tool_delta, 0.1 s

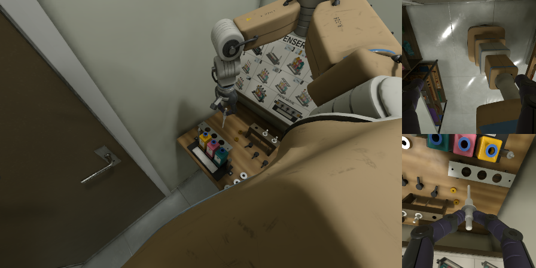R 107 464 443, 14 98 16, -75 0 66, 7, tips 0 -12 146, 0 11 147. L -380 216 22, 12 98 -14, 77 0 64, 126, tips 0 75 146, 0 -74 147. Base. Head -40 55. Camera 1583, 0 82 57, 100 0 0

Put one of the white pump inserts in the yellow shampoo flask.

R533521491496500481493t500515493i500477489 L500500500500500500500
